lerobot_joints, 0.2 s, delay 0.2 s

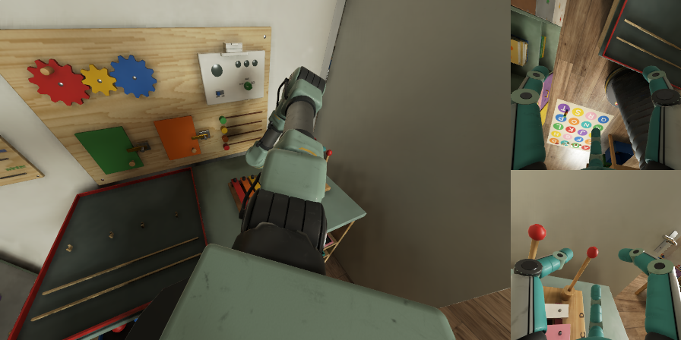R joints 3 106 -66 110 134 -149 -34, -42 -677 189, -92 -40 -3, -40 92 -1, 77, tips 0 -47 147, 40 23 146, -40 23 147. L joints 113 19 -104 70 -104 112 -78, 577 117 291, 0 0 -100, 0 -100 0, 142, tips 0 82 147, 71 -41 147, -71 -41 147. Torso joints 248. Base. Head -75 41. Camera 47 -83 591, 20 -72 -66, -96 -27 0
{"right_j1.pos": 2.7, "right_j2.pos": 106.3, "right_j3.pos": -66.0, "right_j4.pos": 109.6, "right_j5.pos": 133.9, "right_j6.pos": -148.6, "right_j7.pos": -34.5, "right_grip.pos": 54, "right_thumb_x.pos": 0.0, "right_thumb_y.pos": -46.7, "right_thumb_z.pos": 146.9, "right_index_x.pos": 39.8, "right_index_y.pos": 23.1, "right_index_z.pos": 146.5, "right_middle_x.pos": -39.7, "right_middle_y.pos": 23.2, "right_middle_z.pos": 146.9, "left_j1.pos": 113.4, "left_j2.pos": 18.9, "left_j3.pos": -104.2, "left_j4.pos": 69.6, "left_j5.pos": -104.0, "left_j6.pos": 112.4, "left_j7.pos": -78.4, "left_grip.pos": 100, "left_thumb_x.pos": 0.0, "left_thumb_y.pos": 82.0, "left_thumb_z.pos": 146.6, "left_index_x.pos": 71.1, "left_index_y.pos": -41.0, "left_index_z.pos": 146.5, "left_middle_x.pos": -71.1, "left_middle_y.pos": -41.0, "left_middle_z.pos": 146.5, "t1.pos": 247.7, "forward.pos": 0.0, "left.pos": 0.0, "turn_left.pos": 0.0, "pan.pos": -74.6, "tilt.pos": 41.4}

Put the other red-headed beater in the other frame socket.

{"right_j1.pos": -1.6, "right_j2.pos": 109.3, "right_j3.pos": -63.1, "right_j4.pos": 110.9, "right_j5.pos": 132.0, "right_j6.pos": -143.9, "right_j7.pos": -38.4, "right_grip.pos": 55, "right_thumb_x.pos": 0.0, "right_thumb_y.pos": -46.9, "right_thumb_z.pos": 146.9, "right_index_x.pos": 41.5, "right_index_y.pos": 23.9, "right_index_z.pos": 146.4, "right_middle_x.pos": -40.5, "right_middle_y.pos": 23.7, "right_middle_z.pos": 146.9, "left_j1.pos": 113.5, "left_j2.pos": 18.9, "left_j3.pos": -104.2, "left_j4.pos": 69.6, "left_j5.pos": -104.0, "left_j6.pos": 112.4, "left_j7.pos": -78.5, "left_grip.pos": 100, "left_thumb_x.pos": 0.0, "left_thumb_y.pos": 82.0, "left_thumb_z.pos": 146.6, "left_index_x.pos": 71.1, "left_index_y.pos": -41.0, "left_index_z.pos": 146.5, "left_middle_x.pos": -71.1, "left_middle_y.pos": -41.0, "left_middle_z.pos": 146.5, "t1.pos": 247.3, "forward.pos": 0.1, "left.pos": 0.1, "turn_left.pos": 0.0, "pan.pos": -74.4, "tilt.pos": 41.5}
